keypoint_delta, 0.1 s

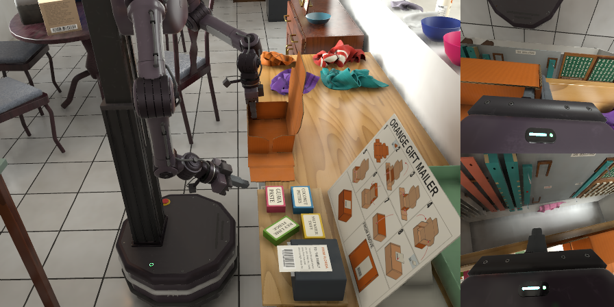R 10 849 1049, 80 55 24, -18 -16 97, 0. L 57 793 1405, 9 100 0, 2 0 100, 9. Base. Camera 1560, -2 57 82, 100 4 0

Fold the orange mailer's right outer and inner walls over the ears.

R524488500499502495497501504 L500500500500500492500500509 B500500500
